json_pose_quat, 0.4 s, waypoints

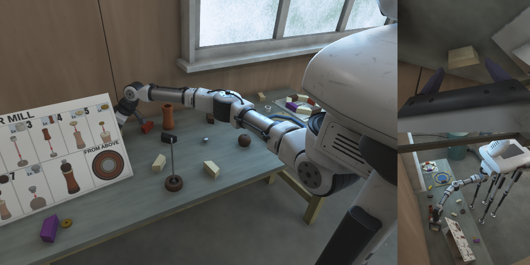R 974 282 40, 34 40 -85, -77 63 -1, 94. Base. Camera 76 461 617, 68 -47 -57, -56 -83 2
{"arm": {"position": [0.974, 0.282, 0.040], "rotation": [0.248, -0.413, 0.869, 0.113], "gripper": 0.094}, "base": [0.000, 0.000, 0.000]}

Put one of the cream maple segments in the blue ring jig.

{"arm": {"position": [0.975, 0.284, 0.029], "rotation": [0.248, -0.413, 0.869, 0.112]}}
